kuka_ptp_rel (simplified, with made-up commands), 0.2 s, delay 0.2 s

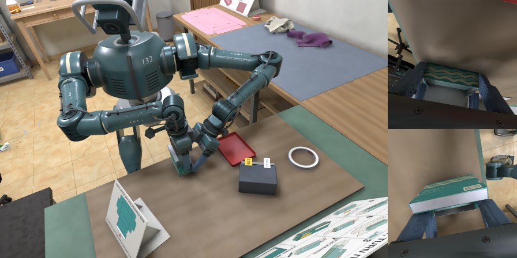R joints 89 -6 -83 77 88 -96 -19, 415 114 52, 0 0 -100, -98 -20 0, 76. L joints 81 67 -89 121 103 -48 -32, 408 138 28, 15 -65 -75, 98 21 1, 85. Torso joints 256. Base. Camera 1005 97 693, -74 9 -66, 20 98 -9

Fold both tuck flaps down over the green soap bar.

R: PTP_REL {A1 0.08, A2 -0.01, A3 0.09, A4 0.00, A5 0.05, A6 -0.09, A7 0.01}
R: GRIP(75.0)
L: GRIP(76.0)
